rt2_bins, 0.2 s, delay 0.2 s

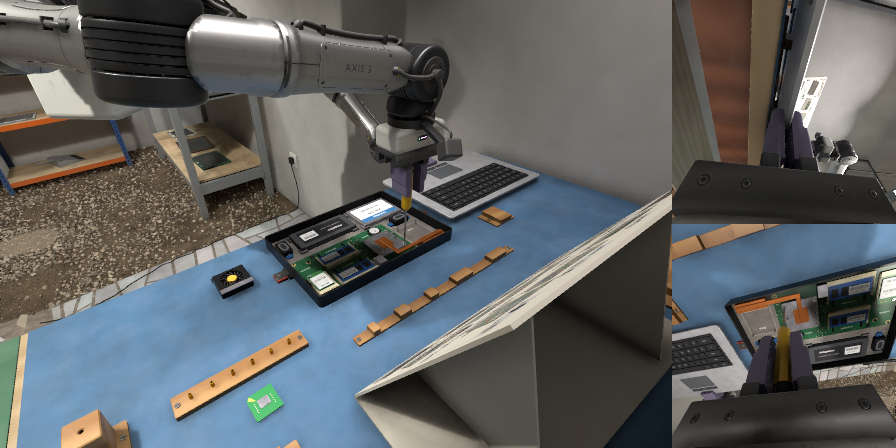R 617 -135 137, 0 1 -100, -70 -72 -1, 16. L 640 231 12, 75 -66 0, 0 0 100, 5. Base. Camera 659 -672 406, -26 80 -54, 96 26 -7

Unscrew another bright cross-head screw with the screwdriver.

0 127 129 128 129 127 218 255 128 128 128 128 128 128 255 128 128 128
